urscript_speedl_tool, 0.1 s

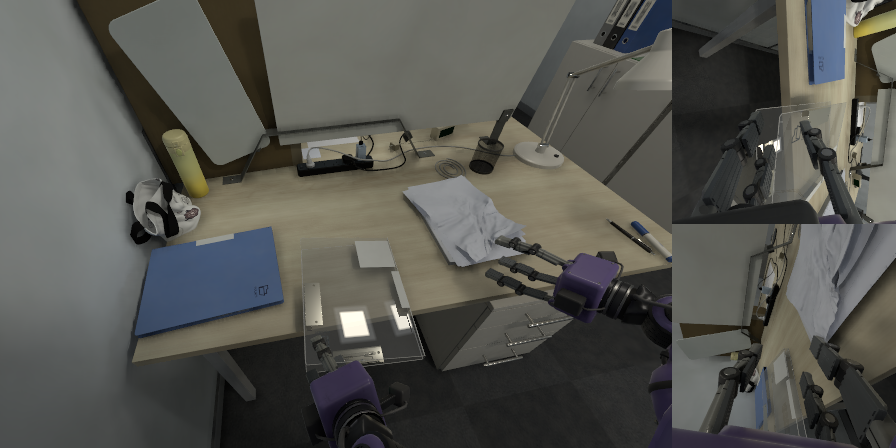R 358 480 368, -59 31 74, 19 95 -25, 61. L -24 549 185, -30 64 70, -28 -76 58, 47. Camera 598, 0 72 69, 100 0 0

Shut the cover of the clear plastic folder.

speedl(in_tool([0.000, 0.000, 0.000, 0.00, 0.00, 0.00]), a=5) # right
rq_move(134) # right
speedl(in_tool([-0.016, 0.004, 0.001, 0.04, 0.07, 0.09]), a=5) # left
rq_move(162) # left
